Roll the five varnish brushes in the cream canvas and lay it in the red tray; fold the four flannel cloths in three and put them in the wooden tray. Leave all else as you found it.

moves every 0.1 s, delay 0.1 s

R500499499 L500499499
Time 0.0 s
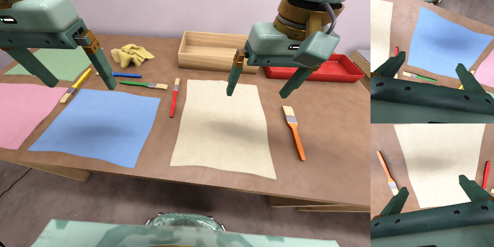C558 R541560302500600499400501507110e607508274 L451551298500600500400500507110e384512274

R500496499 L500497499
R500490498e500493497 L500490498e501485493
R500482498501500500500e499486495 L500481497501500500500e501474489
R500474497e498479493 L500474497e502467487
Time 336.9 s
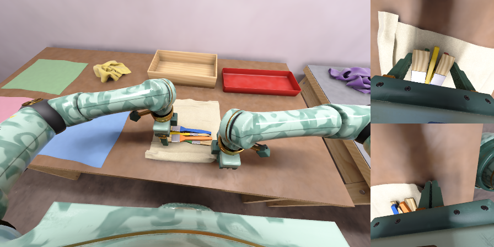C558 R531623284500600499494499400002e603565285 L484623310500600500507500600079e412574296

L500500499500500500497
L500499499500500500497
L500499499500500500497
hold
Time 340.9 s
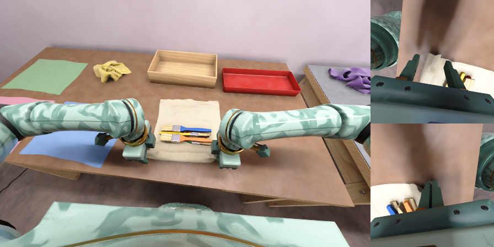C558 R531623284500600499494499400002e603565285 L468618288500600500506500600054e395570288

L500500499500500500497
L500500499500500500497
L500499499500500500497
L500499500500500500497
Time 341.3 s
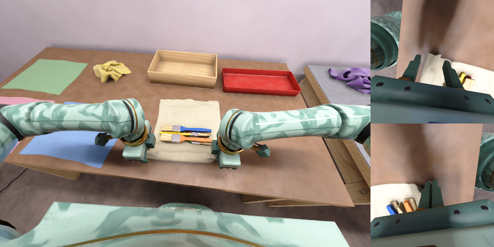C558 R531623284500600499494499400002e603565285 L468618288500600500506500600048e395570288

L500500500500500500497
L500500500500500500497
L500500499500500500497
L500499500500500500497
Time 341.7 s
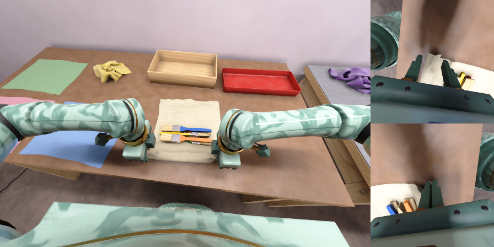C558 R531623284500600499494499400002e603565285 L468618288500600500506500600040e395570288

L500499500500500500497
L500499500500500500497
L500500499500500500497
L500500499500500500497
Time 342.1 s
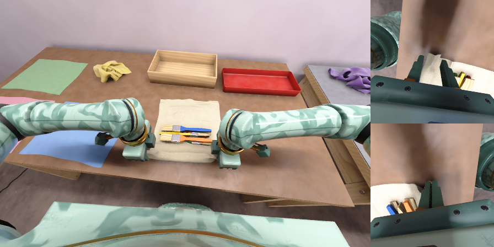C558 R531623284500600499494499400002e603565285 L468618288500600499506501600034e395570288

L500500499500500500497
L500500500500500500497
L500500501500500500494
L500504503
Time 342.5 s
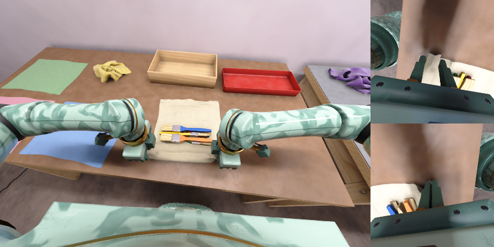C558 R531623284500600499494499400002e603565285 L468618288500600499506501600025e395570288

L500507505500500500494
hold
L500502501501500500496
L500506499
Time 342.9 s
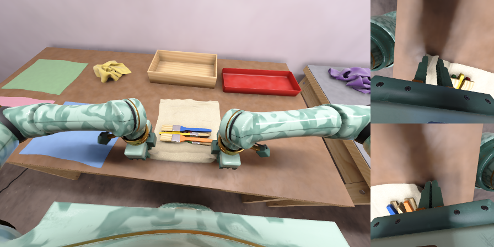C558 R531623284500600499494499400002e603565284 L468620290500600499506501600015e395571288

L500510499
L500510500e500510495
L500507500e500509496
L500505500
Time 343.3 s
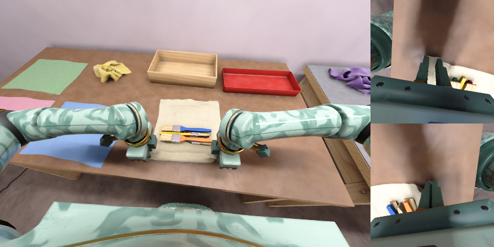C558 R531623284500600499494499400002e603565285 L468624289500600500506500600015e396575286

hold
L499502499500500500495
hold
hold
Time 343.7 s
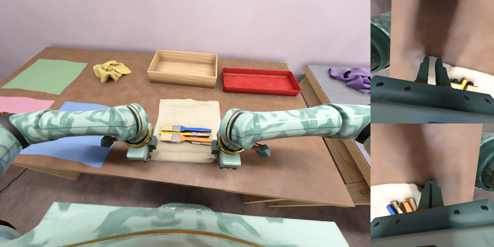C558 R531623284500600500494500400002e603565285 L468624289500600500506500600011e395575286

hold
L500502499500500500497
hold
hold
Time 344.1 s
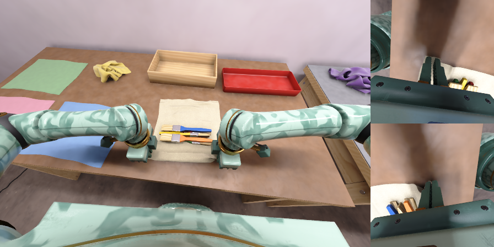C558 R531623284500600499494499400002e603565285 L468624289501600500506500600007e395575285

hold
L500502499500500501497
hold
L499502498499500500507
hold
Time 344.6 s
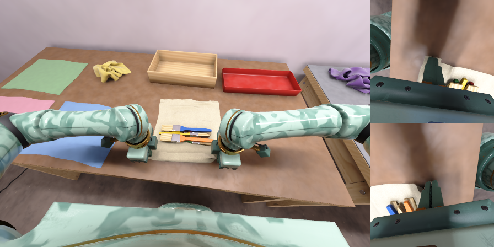C558 R531623284500600499494499400002e603565285 L468624289500600500506500600002e395575286

hold
L500502499500500500497
hold
hold
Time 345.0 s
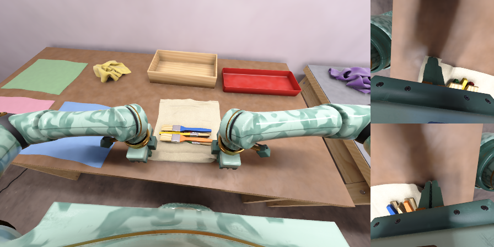C558 R531623284500600499494499400002e603565285 L468624289500600500506500600000e395575286

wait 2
L500497499500500500514
L500493499500500500529
L500493498
L500496497
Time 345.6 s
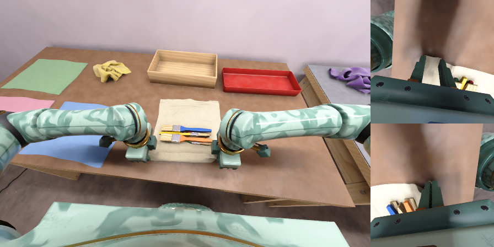C558 R531623284500600499494499400002e603565285 L468622289500600500506500600029e395573286

L500501497
L500505498
L500506499
L500505499500500500495
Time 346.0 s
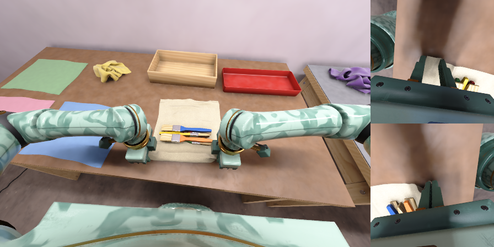C558 R531623284500600499494499400002e603565285 L468623288500600500506500600029e395574286

L499503498
L499502498500500500494
L500502497
L500501497500500500494
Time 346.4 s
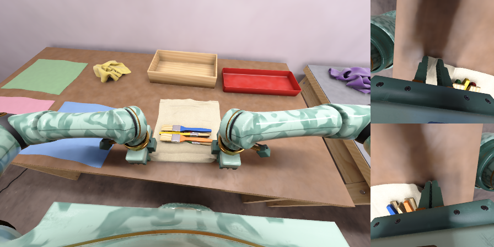C558 R531623284500600499494499400002e603565285 L468624287501600500506500600019e395575285

L500501496
L500502497500500501496
L500501496
L500501497499500500497
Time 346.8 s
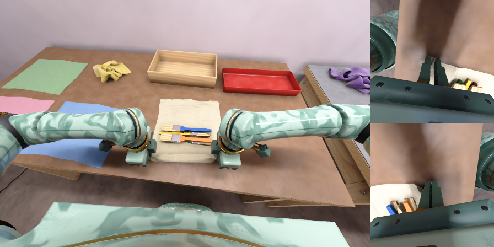C558 R531623284500600499494499400002e603565285 L468624286500600500506500600009e396575286

L499502497
L499502496500500500497
hold
L500501496
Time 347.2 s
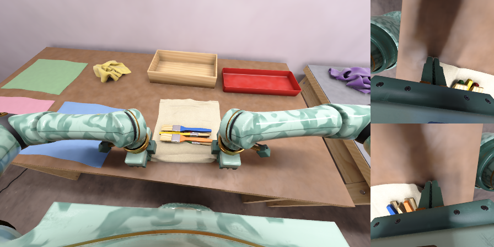C558 R531623284500600499494499400002e603565285 L468624285500600500506500600002e395575285

L500501497499500500504
hold
hold
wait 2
R500498500 L500497500
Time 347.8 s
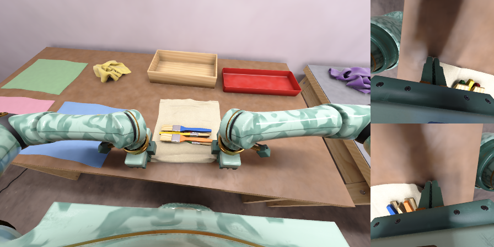C558 R531623284500600499494499400002e603565285 L468624285500600500506500600003e395575285

R500496500501500500500 L500492502500500500500
R500490502503500500500 L501486504503500500500
R500485503506500500500 L501481506506500499500
R501480507509500499500 L502478510509500499500
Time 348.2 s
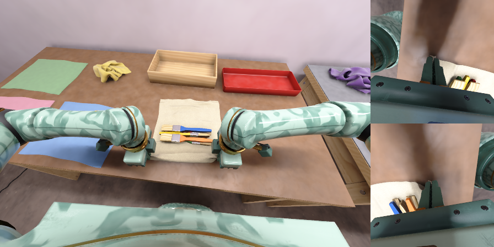C558 R531619285500600504493504400002e603562286 L468619286501600504506496600003e395571288

R501477511511500499500 L502477514511500499500
R502478516513500499500 L502478519513500500500e504489508
R502481519514500499500 L503481523514500500500
R502485522515500499500 L503485526515500499500
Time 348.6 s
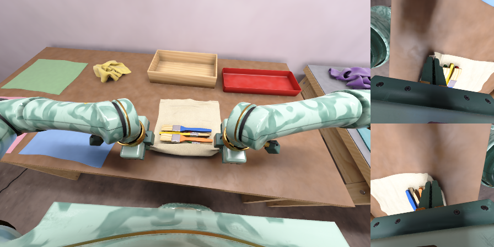C558 R532610291501598521494521402002e603555288 L469610294501598521506479598003e397566291

R502490525514500499500 L502490527514500499500
R503497525511500499500e503506497 L501496527511500500500
R503502525507500499500 L501502527507500500500
R503508523500500500500 L502508525500500500500
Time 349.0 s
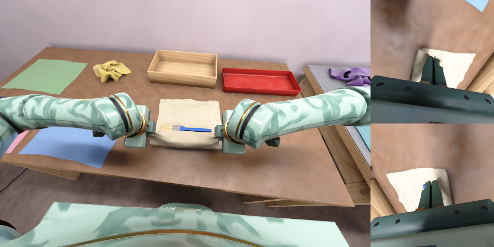C558 R532608302503593536494536407002e603556287 L470609305502593536506464593003e397567291

R502511520493500501500 L501512522494500500500
R502514517488500501500 L501514518488500500500
R502514513485500501500 L501513514485500500500
R501513510484500501500 L500513510483500501500
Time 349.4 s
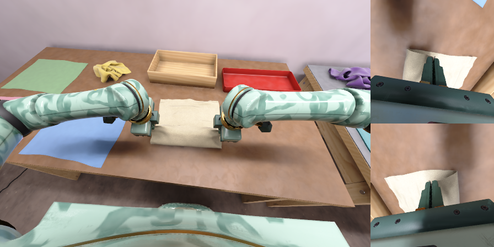C558 R533614309502598521494521402002e604559286 L471614314502598521506479598003e398569291

R500512507484500501500 L500512507484500501500
R500511504486500501500 L500511504486500501500
R501509501490500501500 L500509501490500500500
R500505500494500501500 L500505499494500500500
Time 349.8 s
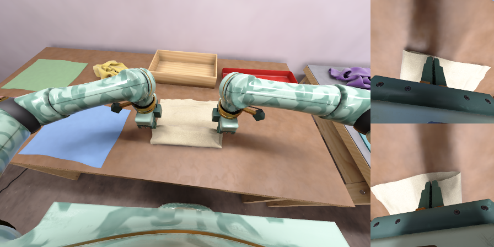C558 R533619311500600502494502400002e602560287 L471619316500600502506498600003e401569293

hold
hold
hold
hold
R501501503 L500501503
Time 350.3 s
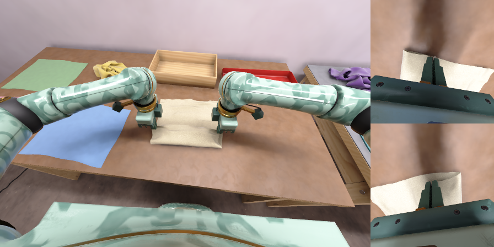C558 R533619311500600499494499400002e602561287 L471619316500600500506500600003e402570293

R501502506 L500503506
R501504507 L500504507e503506499
R500504506500500500516 L500504506500500500515
R500502504 L500502505
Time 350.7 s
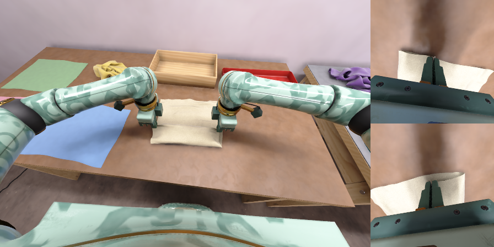C558 R534620314500600499494499400002e601561287 L471620318500600499506501600009e402571293

R500500503 L500500504
hold
hold
hold
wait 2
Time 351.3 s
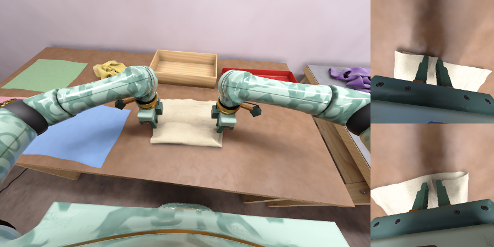C558 R533621315500600499494499400018e601562287 L471621320500600499506501600018e403571293

R500494501 L501494501
R500488504 L502488504
R498484509 L503485509
R497485514 L505485513500500500503
R496488520 L507488518
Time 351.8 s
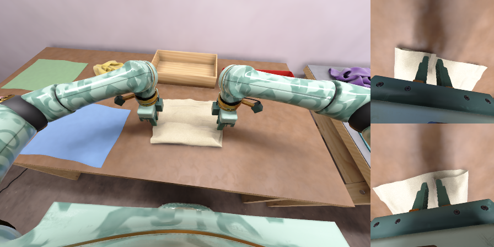C558 R533616318500600499494499400018e599558289 L472616322500600499506501600018e405568296

R496492525500500500504 L509491523
R495496528 L510496526
R495498529 L510499527500499500504
R494501529 L510502528
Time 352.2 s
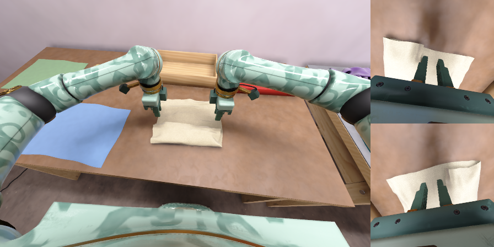C558 R531613327500600499494499400022e595557292 L475613331500600499506501600021e410566299

R495504529501500500504 L510504528501500500500
R496507528 L509506527
R496507526 L508508525e522507504
R497508523 L507509522e521508502
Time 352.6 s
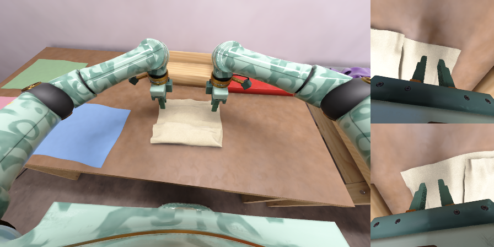C558 R529615340500600499494499400026e585559296 L480615344500600499506501600025e422567302

R498510520 L505510519501500500503
R499510516 L503510516
R499509513 L502509512
R500505508 L501505507
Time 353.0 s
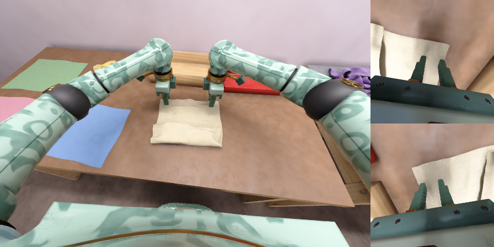C558 R528619348500600499494499400026e580560297 L482619351500600499506501600028e428569303

hold
L500500500500500500500
hold
R500500499500500499500 L500499499
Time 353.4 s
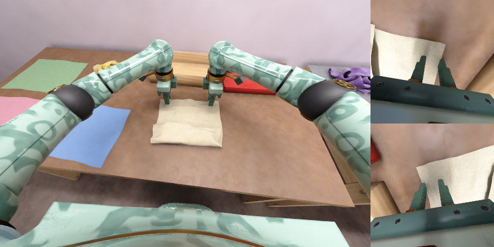C558 R528620350499600500494500400026e578561297 L482620353500600500506500600028e429569303

hold
hold
hold
R500505500 L500506499
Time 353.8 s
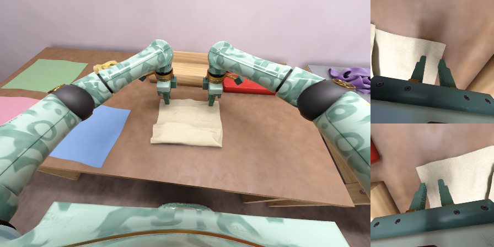C558 R528620350500600500494500400026e578561297 L482620353500600500506501600028e429569303

R500511501 L500511499
R499512500 L500512499
R499508500 L500508500
R500504500 L500504499500500500497
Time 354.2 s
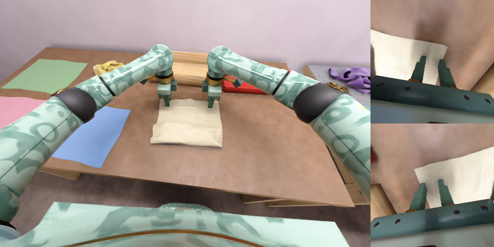C558 R528624350500600500494500400026e577563297 L482624353500600500506500600027e430571302

R501502500500500500495 L500503499500500500494
R500502499 L500503498
R500502497500500500494 L499503497500500500494
R500502496 L499503496
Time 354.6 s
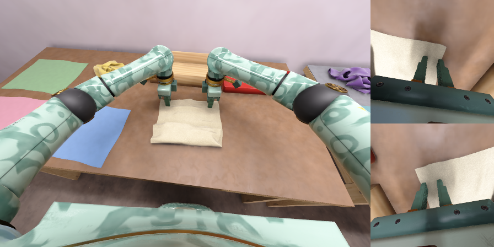C558 R528624350500600500494500400018e577563297 L483624353500600501506499600016e429572302

R501502496500500500494 L499503496499500500495
R500502497 L500503496
R500502496499500500496 L500503496499500500497
R500502496 L499503496
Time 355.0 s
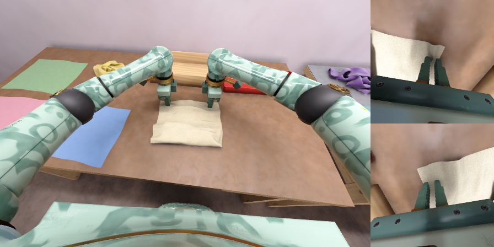C558 R528624349500600500494500400007e578564297 L483624352501600500506500600006e428572302

R500502496499500500497 L499503496499500501497
R500502496 L499503496
L499503496
R500502497 L499503497500500500500
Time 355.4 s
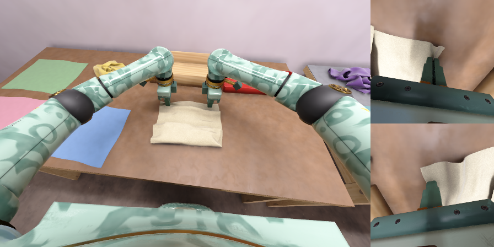C558 R528624348500600500494500400000e579564296 L482624351500600500506500600003e428572302

hold
hold
R501502499
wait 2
R501497498501500500510
R501493496502500500530
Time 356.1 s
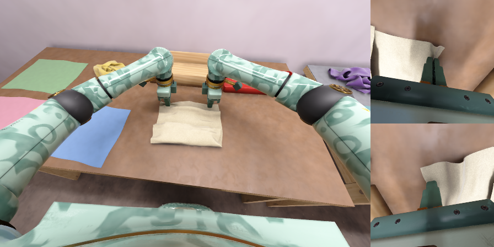C558 R528624348500600500494500400000e579564296 L482624351500600501506499600003e427572302

R500493494
R499496492
R499501493
R500504496
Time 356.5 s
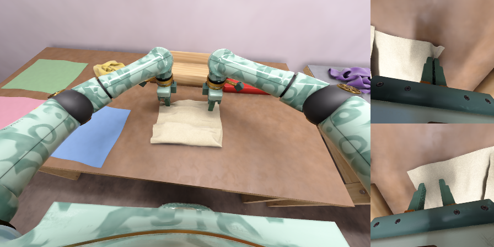C558 R528623345500600502494502400030e582563296 L482624351500600501506499600003e427572302

R500507498
R500507499
hold
R500503499500500500494
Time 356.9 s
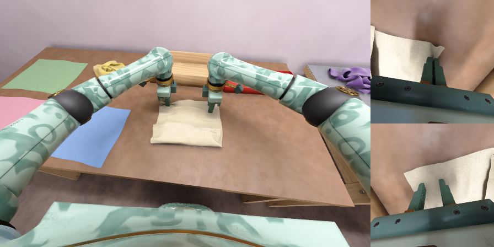C558 R528624345500600502494502400030e582564295 L482624351500600501506499600003e427572302

hold
R500503500
hold
R500503501500500499494
hold
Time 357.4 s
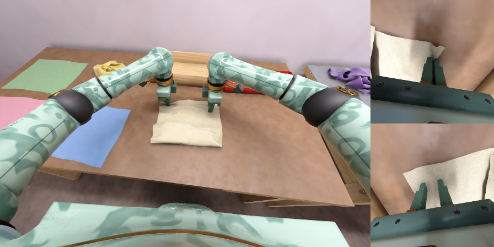C558 R528624345500600501494501400018e582564296 L482624351500600501506499600003e427572302

R500503501500500500495
hold
R501503501
R501503501501500500496
